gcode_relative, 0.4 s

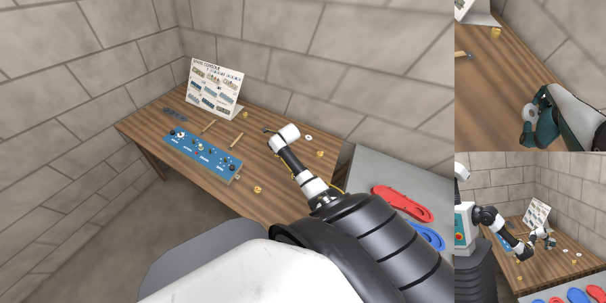R 443 -529 45, 0 0 -100, 71 -70 0, 22, tips 16 21 106, 17 73 108, 6 44 64, -10 41 57, -22 41 52. Base. Head -25 52. Camera 60 -37 704, 55 -26 -79, -42 -91 0

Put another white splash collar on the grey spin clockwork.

G91 G1 X0.8 Y18.7 Z75.9 A-0.1 B0.0 C6.5 S7.1
